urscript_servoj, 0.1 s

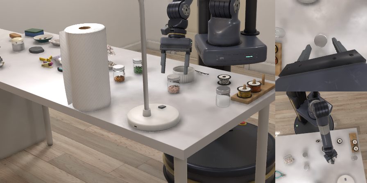R joints 36 37 97 14 25 152, 478 -274 79, 36 -13 -92, -34 -94 0, 74. Torso joints 414. Camera 2070 -439 636, -93 1 -37, 4 100 -5
servoj([0.6275, 0.6401, 1.6917, 0.2509, 0.4417, 2.6487])
rq_move(83)
set_torso([0.414])

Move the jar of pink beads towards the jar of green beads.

servoj([0.6216, 0.7189, 1.6615, 0.2831, 0.3924, 2.6114])
